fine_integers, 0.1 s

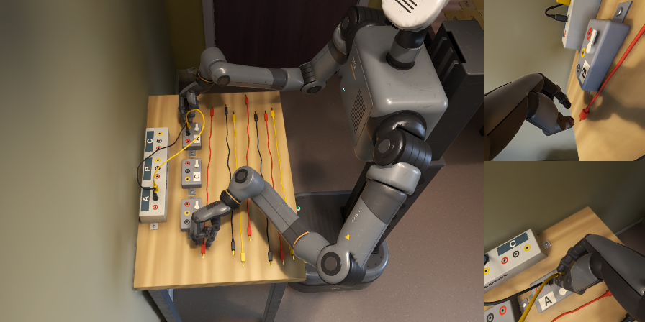R 598 -178 67, 10 70 -70, 62 -60 -51, 0, tips 17 34 124, 24 55 124, 6 44 70, -13 41 62. L 550 263 49, 15 69 -71, -98 0 -21, 6, tips 17 -30 124, 25 -62 125, 6 -44 75, -13 -40 67. Base. Camera 480 724 1187, -4 -54 -84, -100 6 1
59783,-17819,6693,-22764,-7418,-4414,0,1727,3425,12385,2422,5487,12351,560,4401,7011,-1331,4144,6200,55040,26335,4859,-17842,16379,4979,622,1676,-3046,12382,2489,-6244,12522,560,-4392,7474,-1307,-3987,6676,0,0,0

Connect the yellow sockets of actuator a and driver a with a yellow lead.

59935,-17878,5821,-22554,-8001,-4113,0,1773,4282,12164,2430,5191,12306,560,4403,6946,-1335,4142,6210,55173,26300,4771,-17837,16384,5003,665,1611,-3069,12382,2466,-6282,12497,560,-4336,7486,-1311,-3986,6687,-3,0,-3
